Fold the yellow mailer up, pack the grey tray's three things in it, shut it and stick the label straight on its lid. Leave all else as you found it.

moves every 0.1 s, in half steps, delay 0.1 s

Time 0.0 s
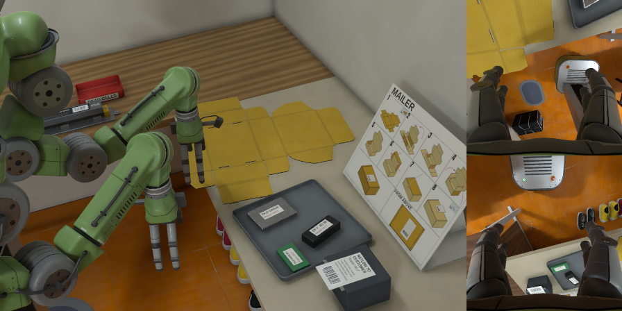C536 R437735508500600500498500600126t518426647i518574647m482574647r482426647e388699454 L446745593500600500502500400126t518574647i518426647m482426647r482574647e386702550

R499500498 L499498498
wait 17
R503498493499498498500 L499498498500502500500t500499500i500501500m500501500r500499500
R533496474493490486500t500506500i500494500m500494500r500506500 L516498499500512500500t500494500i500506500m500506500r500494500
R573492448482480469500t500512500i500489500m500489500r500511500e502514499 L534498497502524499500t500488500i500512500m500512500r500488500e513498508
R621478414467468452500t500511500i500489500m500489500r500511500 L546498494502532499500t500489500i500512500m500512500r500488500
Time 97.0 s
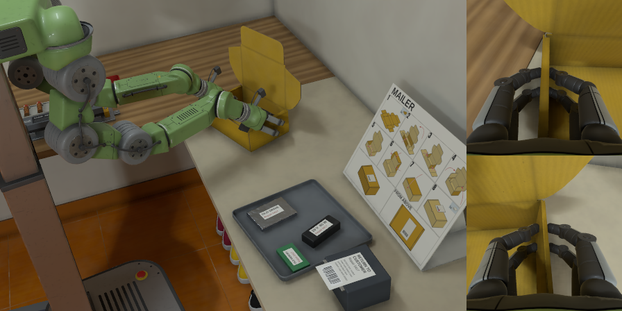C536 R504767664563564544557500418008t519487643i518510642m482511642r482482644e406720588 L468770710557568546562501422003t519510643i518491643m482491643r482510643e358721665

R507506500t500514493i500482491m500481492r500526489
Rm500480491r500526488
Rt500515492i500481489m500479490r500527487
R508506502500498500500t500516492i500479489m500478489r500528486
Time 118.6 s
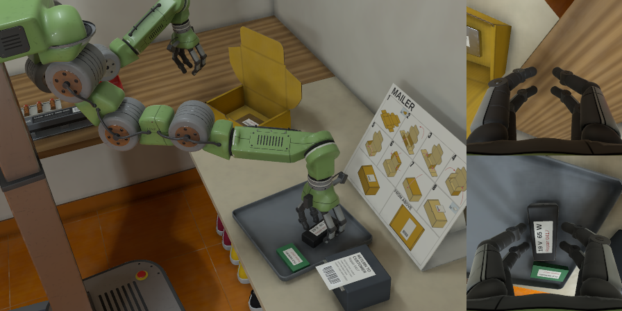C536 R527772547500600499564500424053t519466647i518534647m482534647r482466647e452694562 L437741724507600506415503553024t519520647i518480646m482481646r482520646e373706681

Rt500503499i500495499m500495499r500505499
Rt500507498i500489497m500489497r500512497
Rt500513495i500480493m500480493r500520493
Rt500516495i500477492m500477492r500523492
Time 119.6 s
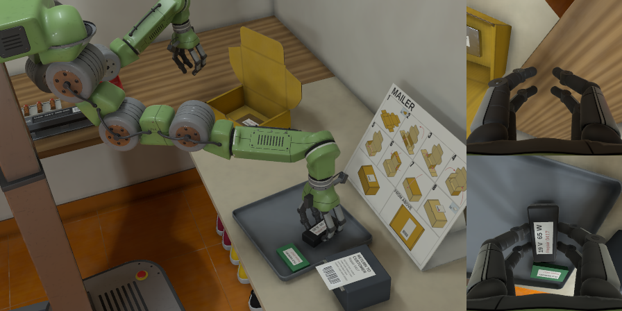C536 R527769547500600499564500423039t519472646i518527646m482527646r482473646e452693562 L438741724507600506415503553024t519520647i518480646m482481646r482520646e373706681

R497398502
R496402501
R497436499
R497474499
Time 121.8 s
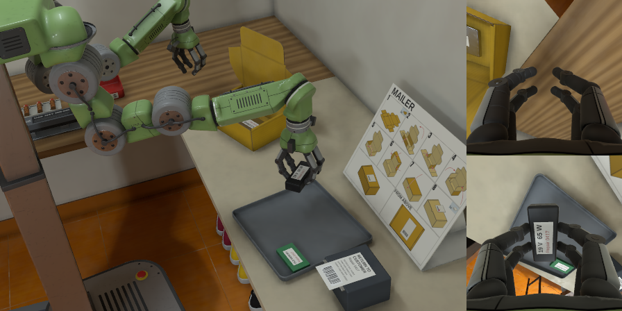C536 R515750584500600499590500457039t519472646i518527646m482527646r482473646e437692579 L437741724507600505415503553024t519520647i518480646m482481646r482520646e373706681

R463496615502462499500
R460496614502462499500
R460496614501462502500
R462496613501462502500
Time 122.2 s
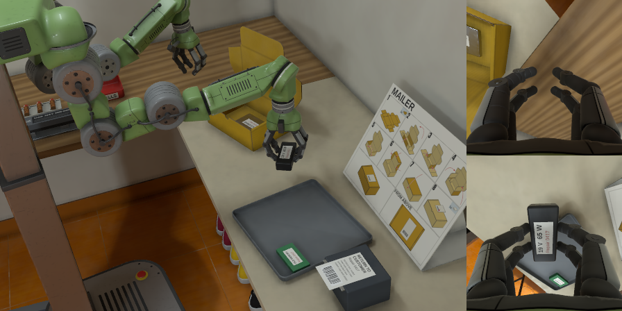C536 R507750609501600499599499483039t519472646i518527646m482527646r482473646e432692588 L437741724507600505415503553024t519520647i518480646m482481646r482520646e373706681

R463498615501462502500
R463498612503462501500
R463496612503462501500
R463496612502464499500
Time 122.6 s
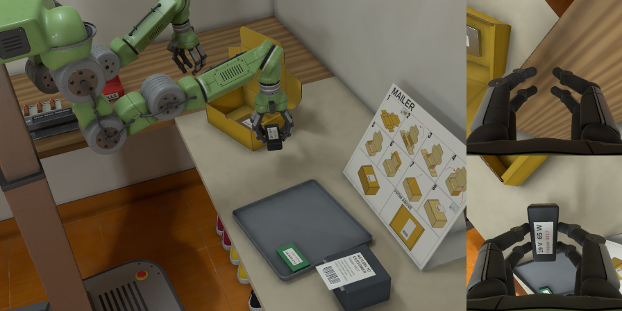C536 R499750633500600499599500511039t519472646i518527646m482527646r482473646e431691598 L437741725507600505415503553024t519520647i518480646m482481646r482520646e373706681

R462496613500464500500
R462496611500462500500
R463496612503462501500
R462498611503462501500
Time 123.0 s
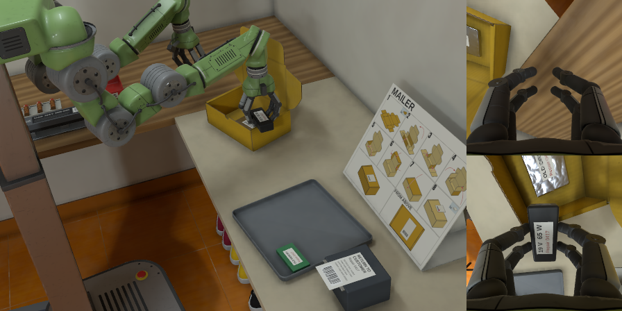C536 R492750658500600499592500538039t519472646i518527646m482527646r482473646e432689611 L437741725507600505415503553024t519520647i518480646m482481646r482520646e373706681

R462496611502462499500
R465494604502466499500
R478494565502478499500
R491496520
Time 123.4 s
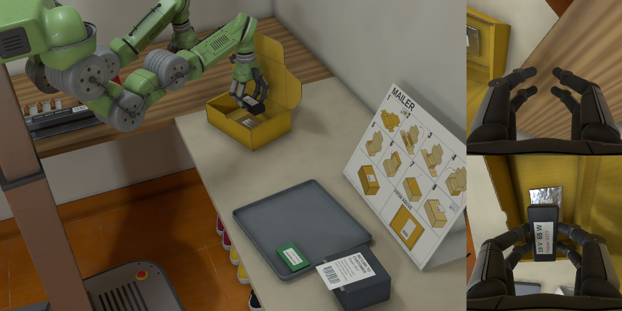C536 R484750681500600499579501561039t519472646i518527646m482527646r482473646e433685624 L437741725507600505415503553024t519520647i518480646m482481646r482520646e373706681

R499498496503500501500
hold
hold
hold
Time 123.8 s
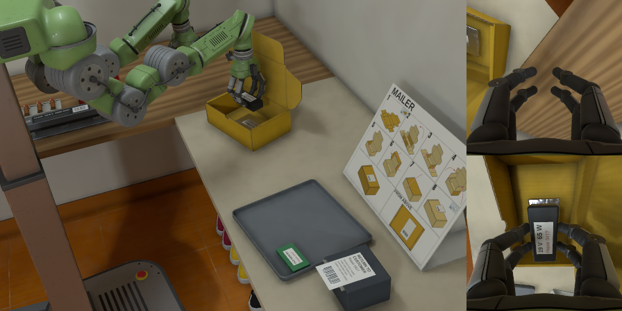C536 R484750681500600500579500562039t519472646i518527646m482527646r482473646e433685623 L437741724507600505415503553024t519520647i518480646m482481646r482520646e373706681

hold
R499498498
R499498496
hold
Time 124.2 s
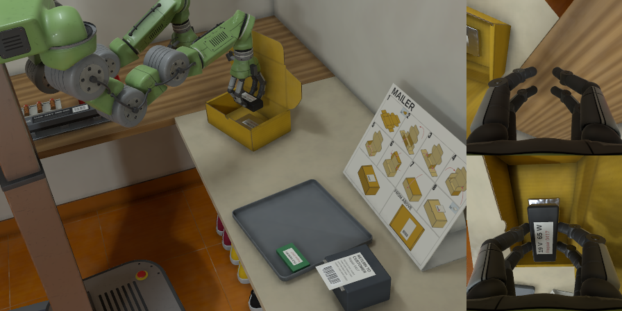C536 R484750681500600500579500562039t519472646i518527646m482527646r482473646e433685623 L437741725507600505415503553024t519520647i518480646m482481646r482520646e373706681

hold
hold
hold
R499530496
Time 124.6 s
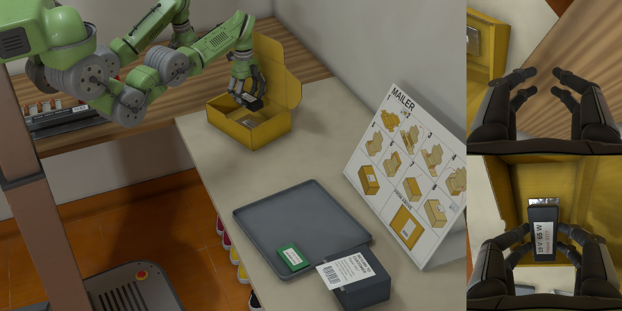C536 R484750681500600500579500562039t519472646i518527646m482527646r482473646e433685623 L437741725507600505415503553024t519520647i518480646m482481646r482520646e373706681

R499562496
R498570494
R498558497
R498548497
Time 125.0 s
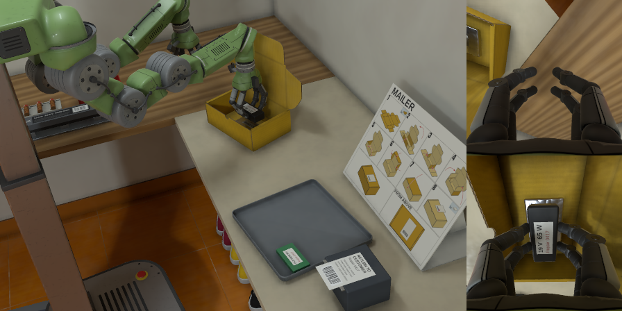C536 R484764681500600499579501561039t519472646i518527646m482527646r482473646e433691624 L437741725507600505415503553024t519520647i518480646m482481646r482520646e373706681

R498536497t500511497i500484495m500483495r500517495
R499518498t500504499i500494499m500494499r500506499
Rt500499500i500501500m500501500r500499500
Rt500499500i500501500r500499500
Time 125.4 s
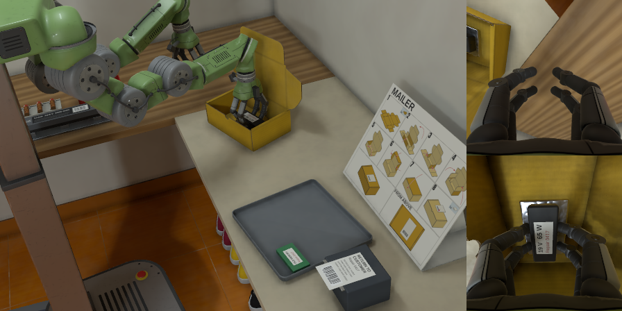C536 R484769681500600500579500562042t519471646i518528646m482528646r482471646e434693624 L437741725507600505415503553024t519520647i518480646m482481646r482520646e373706681

Rt500498500i500502500m500502500r500498500
Rt500498500i500502500m500502500r500498500
Rt500497500i500502500m500503500r500498500
Rt500498500i500503500m500503500r500498500
Rr500498500
R498498497i500502500m500502500
Rt500499500
Ri500501500
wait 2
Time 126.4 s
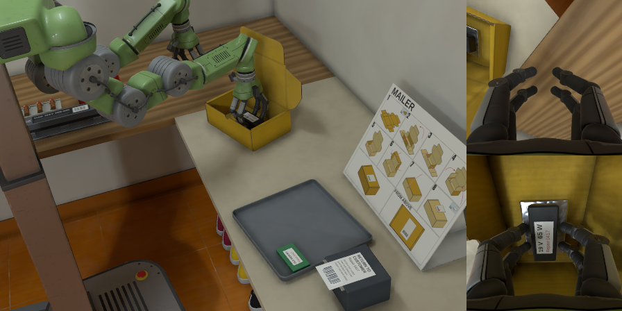C536 R484769681500600500579500562050t519467646i518533646m482533646r482467646e433693624 L437741725507600505415503553024t519520647i518480646m482481646r482520646e373706681

R498454497e498498497
R498410494t500497500i500504500m500504500r500496500e496494493
R501392483t500496500i500505500m500505500r500495500e498488489
R504408462e497480478 Le503502501
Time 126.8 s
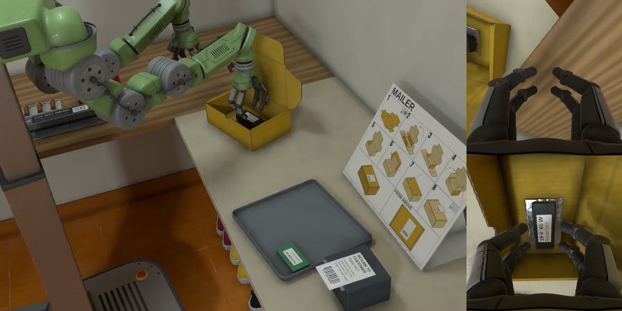C536 R484755679500600500579500562055t519465646i518535646m482535646r482465646e432692622 L437741725507600505415503553024t519520647i518480646m482481646r482520646e373706681

R510444424500502500500
R515480388500506500500t500499501
R516500370498506501500
R517502369498506501500
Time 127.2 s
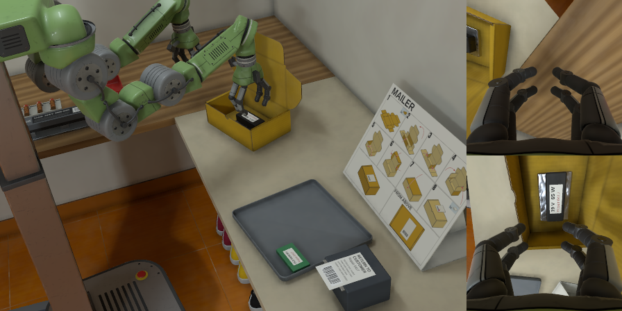C536 R487748660501600500580499559059t519463647i518537646m482538646r482463646e429695609 L437741725507600505415503553024t519520647i518480646m482481646r482520646e373706681

R517504369
R517504369498506501500
R517504369498506501500e487522439
R517504369498506501500
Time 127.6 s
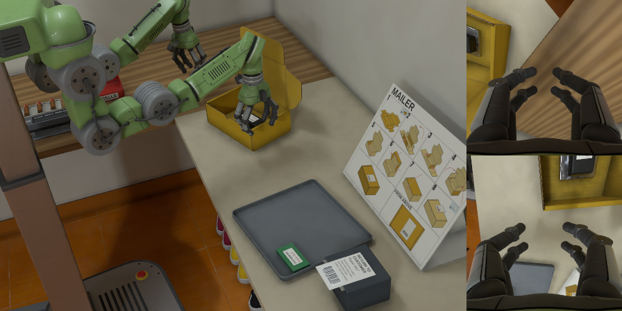C536 R491749633501600500583499556059t519463647i518537646m482538646r482463646e425699594 L437741725507600505415503553024t519520647i518480646m482481646r482520646e373707681

R516504370498506501500
R516502370
R516504370500504500500
R516504370500506500500
